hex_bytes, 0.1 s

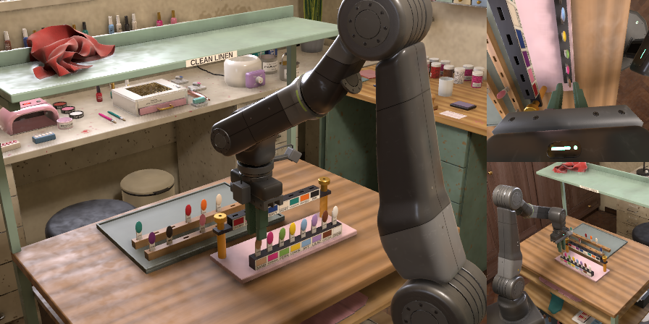R 10 608 1075, 0 100 0, 58 0 -81, 19. Base. Camera 706, -1 39 92, 100 3 0

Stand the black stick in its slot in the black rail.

7C7799786800800800D2F800800800
